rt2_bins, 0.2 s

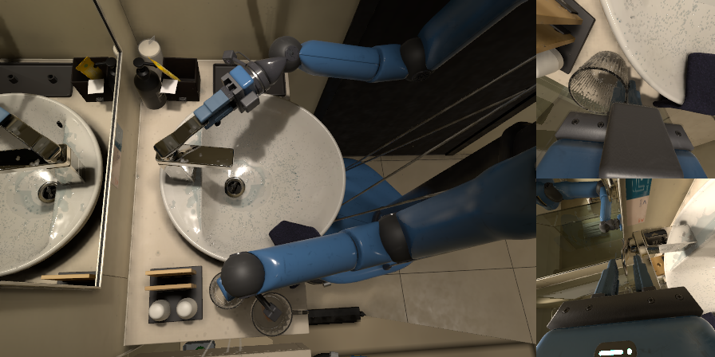R 579 120 246, 56 81 -18, -10 -14 -98, 28. L 405 403 68, 0 0 -100, -66 -75 0, 7. Camera 402 435 909, 2 -32 -95, -96 -28 8

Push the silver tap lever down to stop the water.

0 128 128 128 128 128 128 178 128 128 128 128 128 128 195
